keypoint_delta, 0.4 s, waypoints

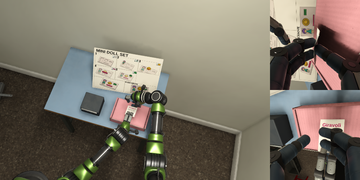R 75 1517 548, -32 94 10, 90 34 -28, 15, tips 0 -17 145, 12 15 146, -12 15 147. L 69 1569 485, 28 42 86, -13 91 -40, 0, tips 0 6 145, 12 -7 146, -12 -6 147. Base. Camera 2477, 6 92 38, 100 -6 0

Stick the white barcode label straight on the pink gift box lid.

R498531493496499502504502499t500500500i500500500m500500500 L502493507490544469493549476t500493497i500507497m500508496 B500500500
